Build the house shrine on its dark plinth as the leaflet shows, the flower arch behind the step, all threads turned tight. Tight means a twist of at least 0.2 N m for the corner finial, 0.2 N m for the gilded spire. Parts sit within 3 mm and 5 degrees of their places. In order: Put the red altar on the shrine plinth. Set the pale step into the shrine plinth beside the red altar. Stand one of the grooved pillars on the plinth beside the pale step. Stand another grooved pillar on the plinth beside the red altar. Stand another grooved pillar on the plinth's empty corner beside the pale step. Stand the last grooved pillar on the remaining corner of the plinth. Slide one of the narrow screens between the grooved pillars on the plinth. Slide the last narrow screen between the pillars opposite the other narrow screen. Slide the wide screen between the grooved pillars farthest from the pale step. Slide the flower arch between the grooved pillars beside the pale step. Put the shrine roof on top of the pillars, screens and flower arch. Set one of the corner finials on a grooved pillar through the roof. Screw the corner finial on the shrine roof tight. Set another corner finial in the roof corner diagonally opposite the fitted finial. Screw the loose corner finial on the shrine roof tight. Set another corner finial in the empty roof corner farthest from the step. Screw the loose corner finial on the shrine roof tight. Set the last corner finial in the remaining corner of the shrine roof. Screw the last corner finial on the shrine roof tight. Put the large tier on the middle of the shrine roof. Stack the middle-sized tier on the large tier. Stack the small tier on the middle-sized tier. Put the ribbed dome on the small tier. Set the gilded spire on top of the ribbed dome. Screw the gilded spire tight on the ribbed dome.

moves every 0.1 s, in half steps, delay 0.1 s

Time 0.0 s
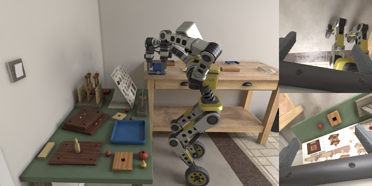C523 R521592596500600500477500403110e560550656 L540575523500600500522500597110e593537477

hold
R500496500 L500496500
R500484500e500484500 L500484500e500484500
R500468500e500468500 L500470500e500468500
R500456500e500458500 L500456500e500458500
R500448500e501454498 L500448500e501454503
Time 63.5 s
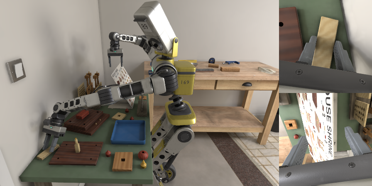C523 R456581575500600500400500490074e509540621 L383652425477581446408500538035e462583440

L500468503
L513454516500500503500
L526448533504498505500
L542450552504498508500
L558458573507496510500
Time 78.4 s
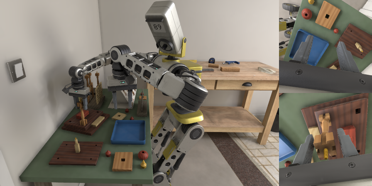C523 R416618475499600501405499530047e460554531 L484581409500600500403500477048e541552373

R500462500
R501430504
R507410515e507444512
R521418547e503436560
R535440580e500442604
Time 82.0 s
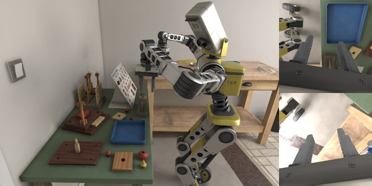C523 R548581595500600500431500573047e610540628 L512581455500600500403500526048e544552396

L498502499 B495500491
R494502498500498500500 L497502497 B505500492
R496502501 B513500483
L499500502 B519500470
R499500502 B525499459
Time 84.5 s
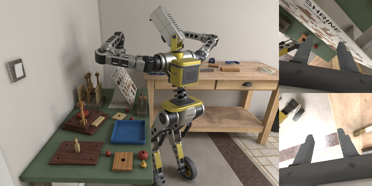C523 R590581661500600500507500600047e656540636 L461581593500600500455500589048e440552530

L500500500
hold
hold
L481500502499502503503
L458500505498506505500
L424504508495512509500
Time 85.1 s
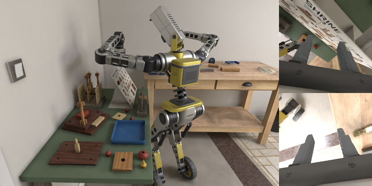C523 R590581661500600500507500600047e656540636 L460581593499600500455500589051e440552529

L395508513494518514500e501494502
L375514518493522517500e502490508
L369520524494524519500e501496515
L369528528496526520500
L371532532496526520500
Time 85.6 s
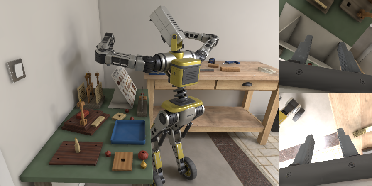C523 R590581661500600500507500600047e656540636 L432584597487599496471500596051e440552531

L372534533496526520500
L373534535499526521500
L376534533499526521500
L386530531501524520500
L414524524501518515500
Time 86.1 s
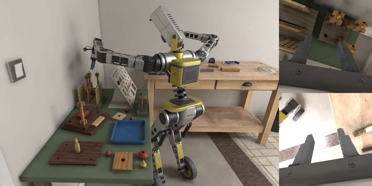C523 R590581661500600500507500600047e656540636 L398593606470595498494500600051e441554541

L445514515501510511500
L475506508501506506500
hold
L498500501
hold
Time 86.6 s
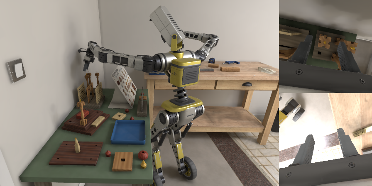C523 R590581661500600500507500600047e656540636 L385597609463593501503500600051e442555547

L499502503
L502514504500498500500
L502530504
L502550504500498500500
L501564502
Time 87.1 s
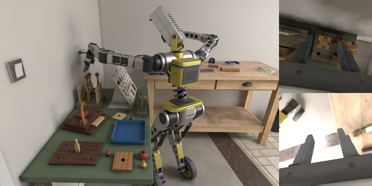C523 R590581661500600500507500600047e656540636 L385603610462593501502500600051e441558547

L501570502
L500568500
L500556500
L500540500
L500520500
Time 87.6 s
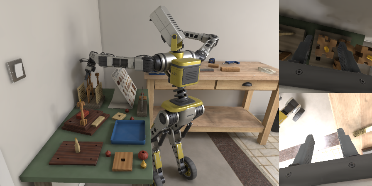C523 R590581661500600500507500600047e656540636 L386618610463593500502500600051e441563547

hold
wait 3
L500500500500500500460
L500500500500500500460
L500500500500500500460
L500500500500500500490
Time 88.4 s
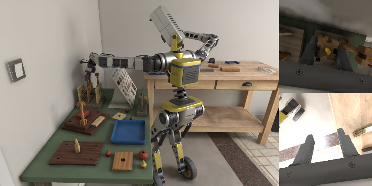C523 R590581661500600500507500600047e656540636 L386619610462593501502500600029e441564547

L500500500500500500490
L500500500500500500490
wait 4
L500486500
L500466500
L500436500
L500410500
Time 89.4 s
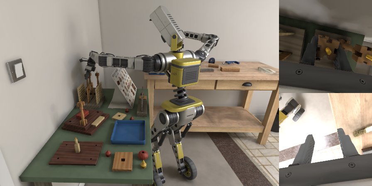C523 R590581661500600500507500600047e656540636 L385612610462593501502500600029e441561547

L500392500
L500384500
L501382502
L501384502
L500390500
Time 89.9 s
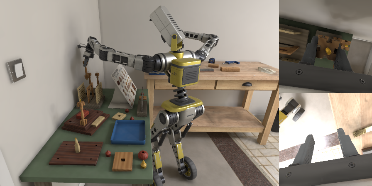C523 R590581661500600500507500600047e656540636 L386585610463593501502500600029e443552550

L500402500
L500428500
L500454500
L498480501
L498494501
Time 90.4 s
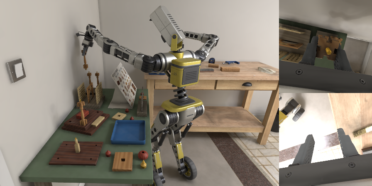C523 R590581661500600500507500600047e656540636 L386565610462593501502500600029e449541558

hold
hold
B499500501
B496500508
B489500520
L500500496 B481499535
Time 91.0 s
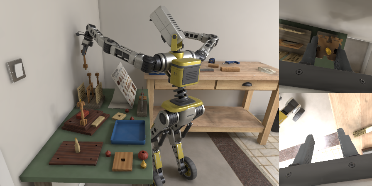C523 R589581660500600500506500600047e655540637 L385565607462593500500500600029e450541554

R498498496 B474499548
L500498494 B468498559
B464498567
R500500500 B462498572
L501498498 B461498573
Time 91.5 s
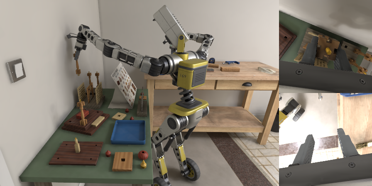C523 R575581650500600500488500599047e645540639 L384565561463593493482500598029e457541522

B461497572
R500500500 L502498500500498500500 B464497567
B468498560
L498500504 B474499549
R500500502 B481499537
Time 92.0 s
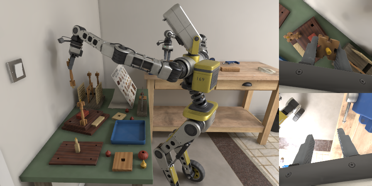C523 R558581630500600500461500592047e628540639 L400564492466593484455500589029e482541472

R502500502 L500502504 B488499523
L500502506 B496500510
R502502502 L500500506500502500500 B506500509
B516501521
R496502502 L496502500 B526501537
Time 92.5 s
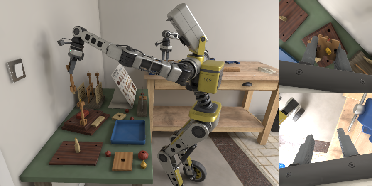C523 R553581627499600500454500589047e620540641 L405564477467593481450499586029e485541465

L496504496 B535502551
R496500499 L499502496 B542502561
B547503568
R498500498 L500500498500498498500 B550503572
B551503573
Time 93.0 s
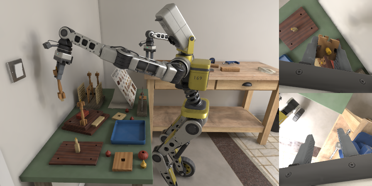C523 R511581624500600500437500577047e570540653 L398564446472593475432499574029e479541451

B549503571
L500500500 B545503565
B538503556
B530502544
L501498503 B521501530
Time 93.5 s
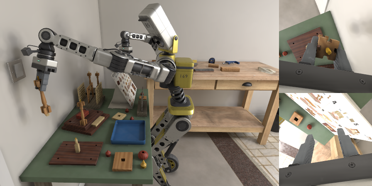C523 R465581610500600500420500560047e519540653 L398565411480593469416500555029e476541436

R503498502 B511500516
R504500505 L499498504
hold
L502498501499502502500
hold
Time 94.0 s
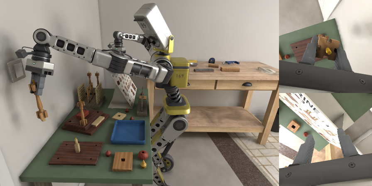C523 R459581608500600500417500557047e514540653 L399565406481593468414500552029e476541434

L498500499500500500500
hold
R500500500
hold
hold
L501500503
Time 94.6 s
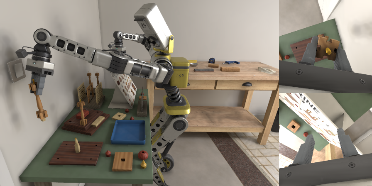C523 R459581607500600500418500557047e513540653 L399565405480593468415500552029e476541434

L499508516500498500500
L497518534
L494534563500494500500
L492546588500492500500
L489556606500490500500
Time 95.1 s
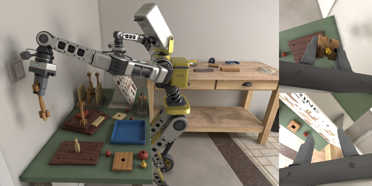C523 R459581607500600500417500557047e513540652 L398570415481593467413500549029e476544432

L489558613500490500500
L490560616501490498500
L491560614503490499500
L491560614502490501500
L489560613500490500500
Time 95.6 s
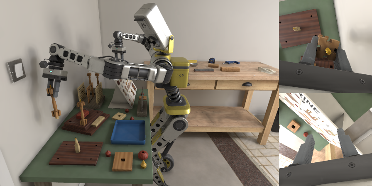C523 R459581607500600500417500557047e513540652 L395586446485593466409500541029e469550440

L488560615500490500500
L489560613500490500500
L491560607500492500500
L492558595500492500500
L494550563
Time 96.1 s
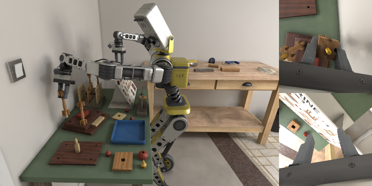C523 R459581607500600500417500557047e513540652 L392602476488593464405500532029e460557460

L498540528
L499524504502500501500
L500508500
hold
hold
